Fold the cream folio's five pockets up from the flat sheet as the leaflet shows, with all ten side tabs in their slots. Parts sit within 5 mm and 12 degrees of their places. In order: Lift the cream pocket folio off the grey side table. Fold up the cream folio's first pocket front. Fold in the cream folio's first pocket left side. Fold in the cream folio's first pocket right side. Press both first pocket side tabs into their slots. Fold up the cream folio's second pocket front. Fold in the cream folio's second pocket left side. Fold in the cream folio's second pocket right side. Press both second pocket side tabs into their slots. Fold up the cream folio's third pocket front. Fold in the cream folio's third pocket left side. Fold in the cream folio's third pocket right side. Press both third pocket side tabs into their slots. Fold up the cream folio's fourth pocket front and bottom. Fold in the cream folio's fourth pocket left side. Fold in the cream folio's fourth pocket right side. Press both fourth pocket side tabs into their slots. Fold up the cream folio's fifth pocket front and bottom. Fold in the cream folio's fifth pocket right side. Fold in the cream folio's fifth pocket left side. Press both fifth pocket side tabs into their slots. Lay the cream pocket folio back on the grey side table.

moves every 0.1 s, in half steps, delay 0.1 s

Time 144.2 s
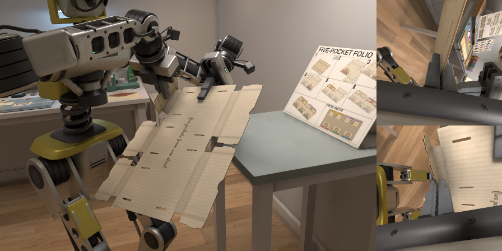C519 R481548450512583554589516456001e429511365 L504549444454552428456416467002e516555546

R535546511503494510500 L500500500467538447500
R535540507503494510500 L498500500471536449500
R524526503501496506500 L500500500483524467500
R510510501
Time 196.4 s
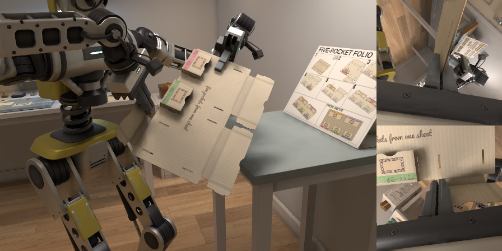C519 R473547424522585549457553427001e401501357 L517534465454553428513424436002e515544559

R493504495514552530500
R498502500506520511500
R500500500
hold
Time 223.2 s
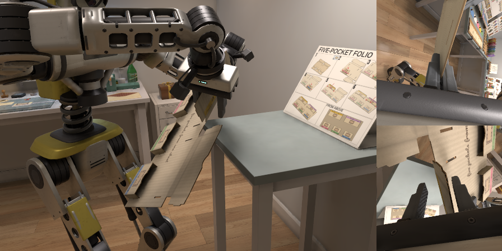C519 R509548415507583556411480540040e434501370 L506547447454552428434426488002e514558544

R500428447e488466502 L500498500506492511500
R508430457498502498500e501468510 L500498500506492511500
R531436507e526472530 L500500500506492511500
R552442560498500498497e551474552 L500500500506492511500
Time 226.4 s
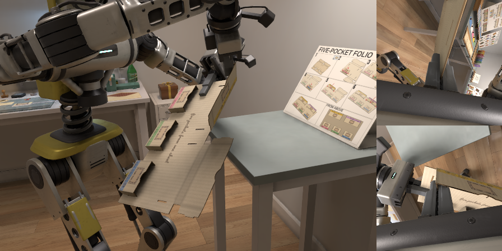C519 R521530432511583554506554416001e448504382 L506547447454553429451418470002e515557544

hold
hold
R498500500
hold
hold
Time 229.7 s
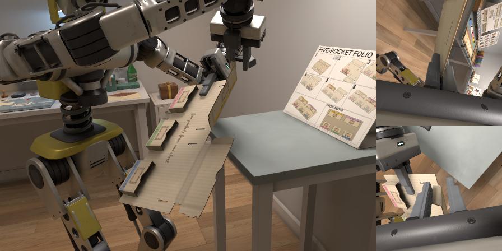C519 R528528436511583554589516457024e455504391 L506547447454553429451418470002e514557545

R486512484502500502490
R483508491
R483506493500500500500
R486508488e485500480
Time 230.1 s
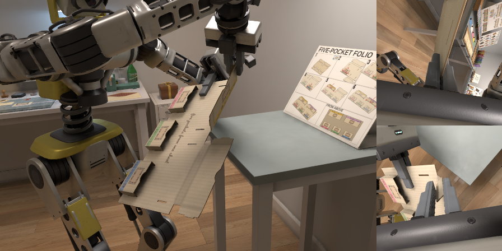C519 R524530433511583555589517457014e453507387 L506547447454553429451418470002e515557544

R492508487
hold
R501502496500500500493
R507502495
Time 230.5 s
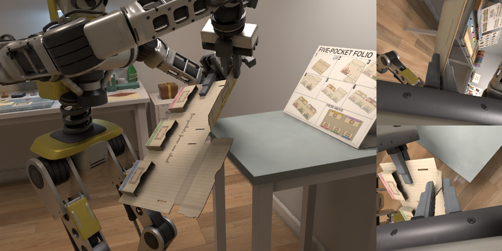C519 R523531431511583554589516457014e450507384 L506547447454553429451418470002e515557544

R509502495500500500493
R504502499500500500495
hold
hold
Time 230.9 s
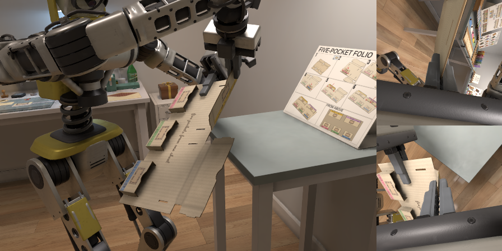C519 R524532431511583555589516457004e451507385 L506547447454553429451418470002e515557544

hold
hold
hold
hold
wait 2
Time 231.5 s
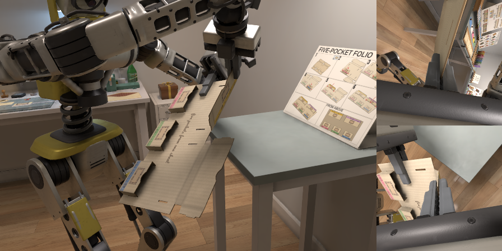C519 R524532430511583555589516457003e451507384 L506547447454553429451418470002e515557544

hold
hold
hold
R500500500498500500540
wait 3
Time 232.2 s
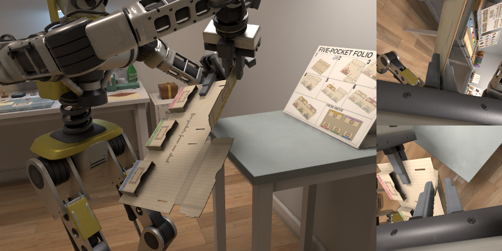C519 R524532430511583554589516456033e451507384 L506547447454553429451418470002e515557544

R500494498
R497468479
R493442465501506504500
R492448473505536523500
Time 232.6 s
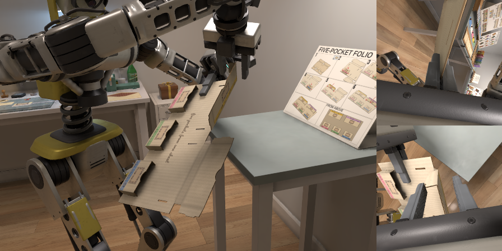C519 R524529429511584554589516457043e451506385 L506547447454553428451418470002e515557545

R493474493509568546497
R493488505512586556500e491480495
R493490507512588558496
R493488505512590558500
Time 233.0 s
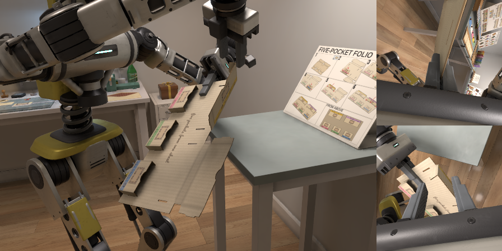C519 R522522426511583554556540427040e449501384 L506547447454553429451418470002e515557545

R493490505512590558492
R493488505512590558500e494476499
R495488507510582554500
R497492504507552533500
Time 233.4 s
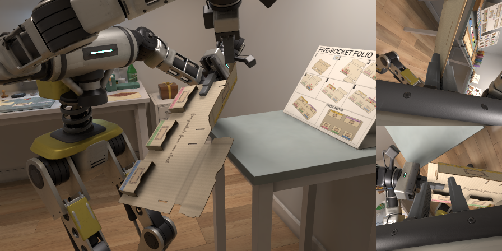C519 R521520427511583554482555419028e448497384 L506547447454553429451418470002e514557545

R498498502504520513500
hold
R500500500500500500500
R501504504
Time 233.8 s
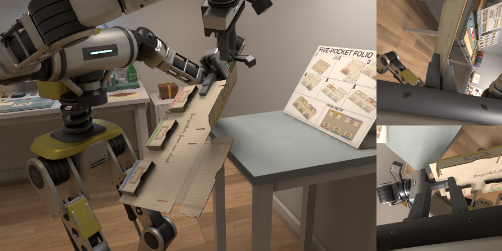C519 R520519427511583554455553428028e447495384 L506547447454553429451418470002e515557545

R507530519
R511554536
R509554536
R504536525
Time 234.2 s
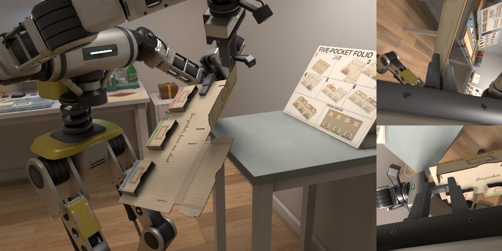C519 R522524431511583554455553428028e448498384 L506547447454553428451418470002e514557545

R503518510
R501504504500500500472
R500500500
hold
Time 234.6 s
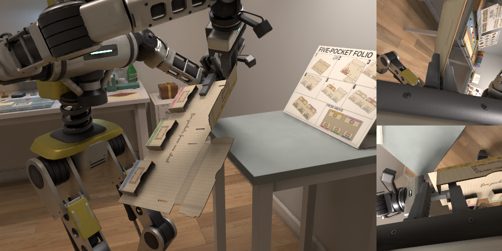C519 R522529435511583554455553428017e449501384 L506547447454553428451418470002e515557545

hold
hold
hold
R500498500500500500527
hold
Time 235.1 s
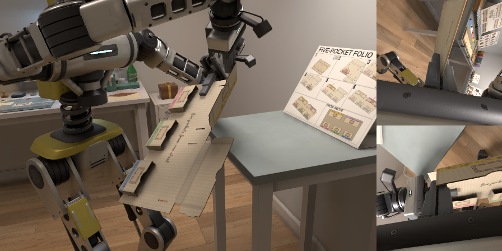C519 R522529435511583554455553428001e449501384 L506547447454553428451418470002e514557545

hold
hold
R499496496
R497468479
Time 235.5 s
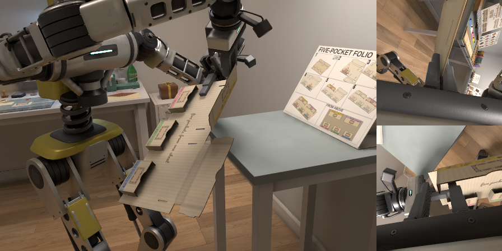C519 R522529435511583554455553428028e449500384 L506547447454553428451418470002e514557545

R492446458498494498500
R482472443495468479500e479490479
R473518435494440461503e468518457
R469544433491426452500
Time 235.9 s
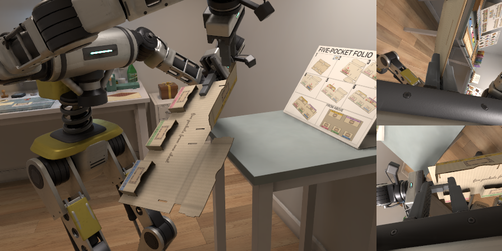C519 R520522427511584554466554423028e447498383 L506547447454553428451418470002e514557545

R469546433491422450503
R471546435489422450500
R471546433489422450500
R469544433489422450500e464536469
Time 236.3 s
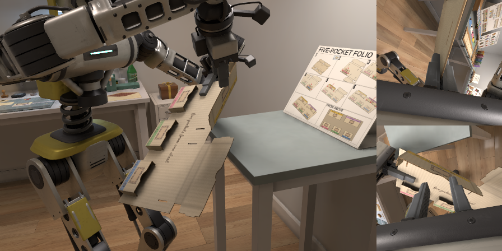C519 R514532413511583554530549418033e439507373 L506547447454553428451418470002e515557545

R471546437491424452503e468532473
R478558458492434458500e473538478
R486568482493448467500e476538484
R493562505495470481500e489536494
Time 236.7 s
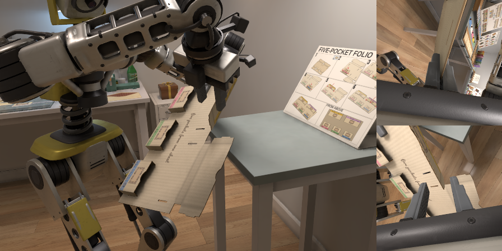C519 R508542401511583554581525446036e433515367 L506547447454553428451418470002e515557544

R500544516e498526500 Le498502500
R504520515
R501508504500500500464
hold
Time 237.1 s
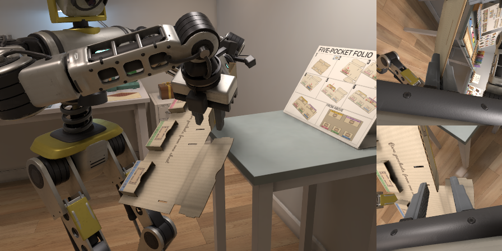C519 R507552403510584554589517457036e431520366 L506548447454553429451418470002e514558545

hold
R500500500
R500500500501508504500
R495498503505536523500
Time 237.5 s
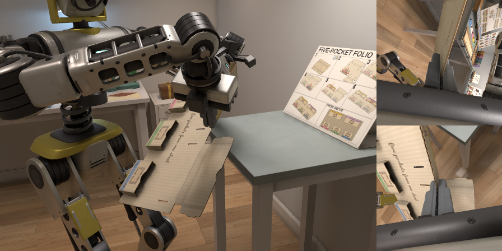C519 R507552403511583554589516457001e431520366 L506547447454553428451418470002e514557544

R491496507508568544500
R488494510510584554500e489486492
R490494513510588556500e489478492
R494492513512588556500
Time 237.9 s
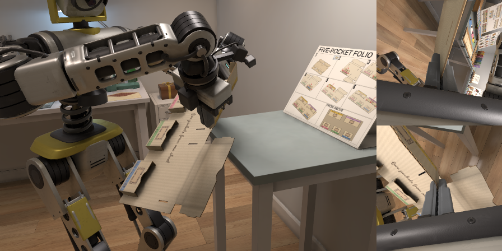C519 R506551404511583554558539428001e430519365 L506547447454553428451418470002e514557545

R498490514512588558500
R500490514512588558500
R504490515510588556500e504476503
R506492513510588556500e507472505 L500500500
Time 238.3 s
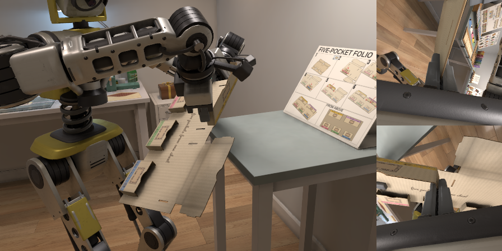C519 R505549407510583554485555418001e429515365 L506547447454553428452418470002e514558545

R508492511510582554500e509476507
R507496507507552533500
R502496502502520512500
hold
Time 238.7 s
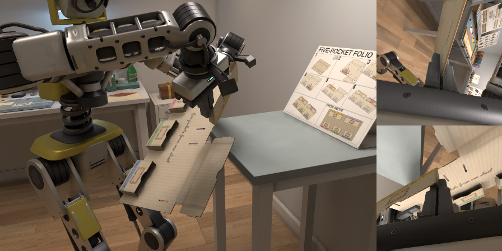C519 R507548409511583554429544446001e430510366 L506547447454553428452418470002e515558544

hold
R496504497497470481500
R493506493494440461500
R494508489491428452500
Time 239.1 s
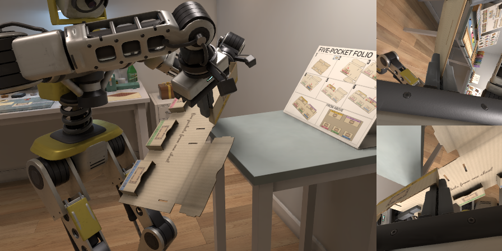C519 R506548409511583554434547441001e430511366 L506547447454553428452418470002e515558544

R496508489492434456529e493514495
R499504494494458473500
R498502498497484490500
hold
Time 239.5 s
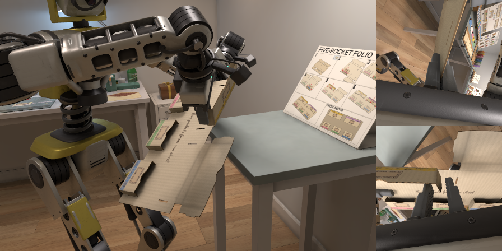C519 R505549407511583554481555419030e429514365 L506547447454553429451418470002e514557545

R501496496
R497468481
R495442467504502503521 L500500500498500498500
R504438472519516507500 L500500500490510484500
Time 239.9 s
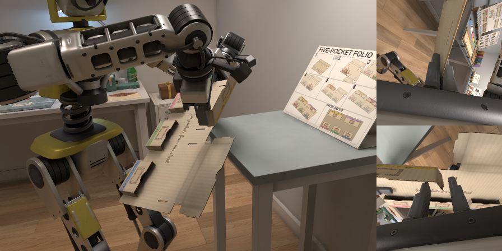C519 R505547405511583554482555419030e428513365 L506547447454553429451418470002e514557545

R516452490534530515534 L500500500482520471500
R519476507538532518500 L500500500480522471500
R517498519530526515500 L500500500483518475500
R513514520517514509500 L500500500492510487500
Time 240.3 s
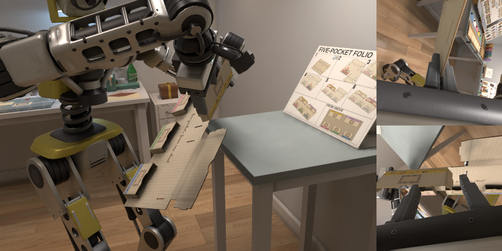C519 R507537402514572568464567435064e429513365 L506547447455553428436424485002e514558544

R508522515 L500500500497504495500
R505516509
R501508504500500500500 L500500500500500500500
hold
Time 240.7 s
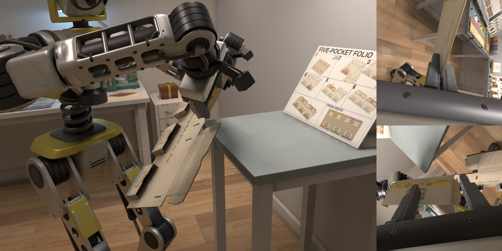C519 R509540406516568572458571443064e429516365 L506547447455552428431428491002e513558544

R500500500
R498500500
R489502506500502498500 L500498500502500502500
R482504516e476500486 L500498502503498505500
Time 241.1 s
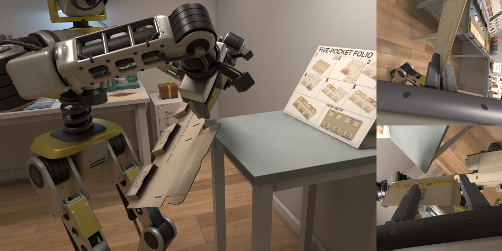C519 R509540406516567572458571443064e429517365 L506547447455553428431428491002e514558544

R487510522498502498500 L500500500508490513500
R497516524499502496491 L500500500513482524500
R500522524499504494500 L500498500516480527500
R499526520499504496500 L500500500515482524500
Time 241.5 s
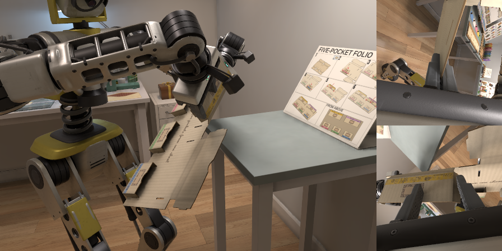C519 R507543411519567571459571444055e425517363 L506547447454553428442421480002e514558544

R499524520497502495500 L500500500513484522500
R499526520499502496500 L500500500513484522500
R499526520499502496500 L500500498513484520500
R499526518499504496500 L500500498511484520500
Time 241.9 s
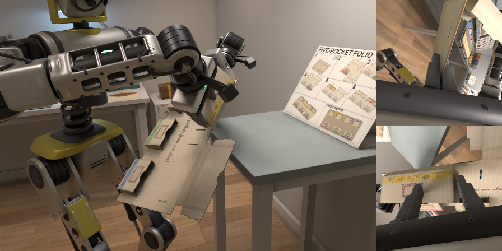C519 R506548415523568570460572443055e424520362 L506547447454553429458416465002e515557545

R499526520 L502500500512486518500
R499528520498502498500 L502500500512486518500
R501528518498502498500 L500498500510486518500
R499524518499502496500 L500498500508486517500
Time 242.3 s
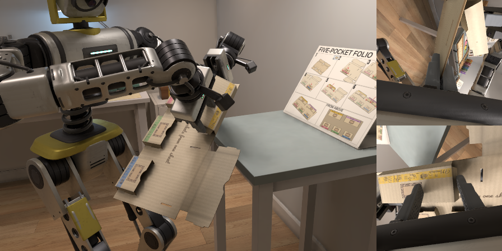C519 R506554419526568568460572443055e423523362 L506547447454553429474415453002e515556546

R498516512 L500498500504492511500
R499506504
hold
hold
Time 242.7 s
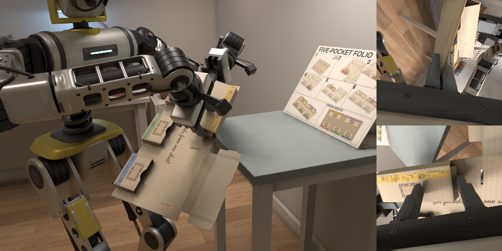C519 R506557421528568568461573443055e422525362 L506547447454553429482416449002e515555546

R504502503 L500500498500498500500
R505502505500500500495 L500500498500498502500
R505504507e504490501
R503506507e502494500
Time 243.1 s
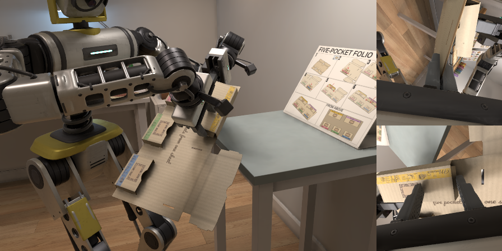C519 R507557421528568568461573443050e423525362 L506547447455553428483416449002e515555546

R501506504 L498498500
R501508506
R501508506
R501508504
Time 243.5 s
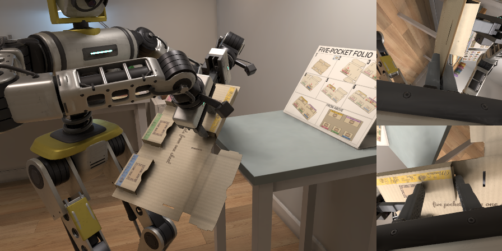C519 R507558422528568568461573443050e423524363 L506547447455553428483416448002e515555546

R501506504
hold
R502504502
hold
hold
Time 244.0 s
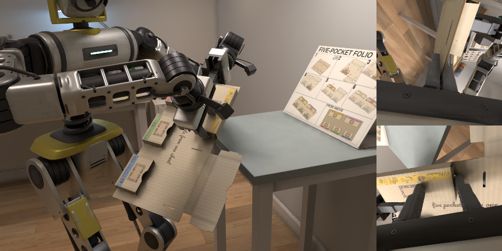C519 R507559423528568568461573444050e424525363 L506548447455554429483416448002e515555546

R500502498498500500506
R497498493
R490480482
R490458474494496499508 L500498498496502497500
R503434478479472489500 L500500500486514482500
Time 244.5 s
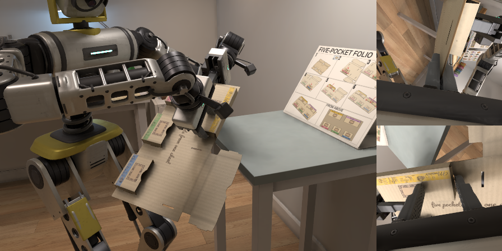C519 R507558421528568568461573443056e423524362 L506547447455553428483416449002e515555546

R520420487465442477500 L500500500477528464500e495512491
R521414495462426470500 L502502502472534456500
R508418499466422467500 L502500500470534453500
R492440501479420465500e534462527 L500500500467536449500
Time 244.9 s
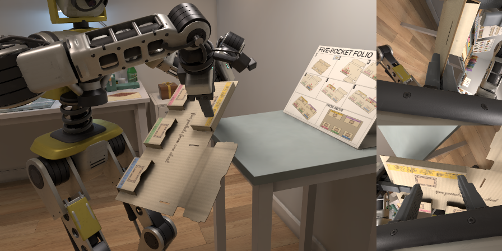C519 R509542418516578560495562421058e432514367 L506547447454553428457416465002e515557545

R479462503489418462496 L498500500465540446500
R473476504498418459500 L498500500466542444500
R471482506502418458495 L500500500466540444500
R470494514504426460500 L500500500465538446500
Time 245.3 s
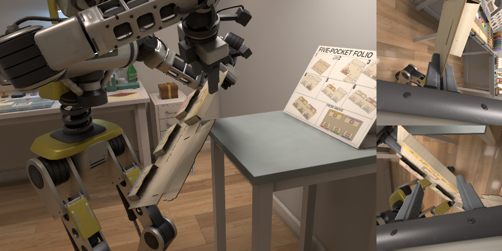C519 R506532418504582558556546431054e437510370 L506547447454553428423436502002e514559543

R470512526505438466497e497522495 L500500500470536453500
R479544545505462480500e500530498 L500500500480524469500
R489572559e504538503 L500500500490510484500
R494568552 L500500500
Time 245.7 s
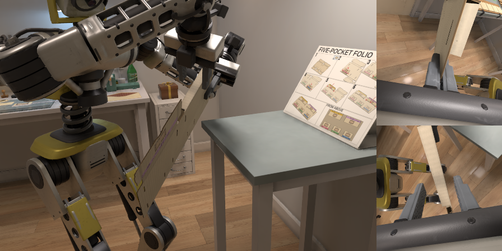C519 R500535424497580560589530465046e437515370 L506547447454553428411467532002e513560542

R495546534500500502500
R498522516
R501508506500500500470
hold
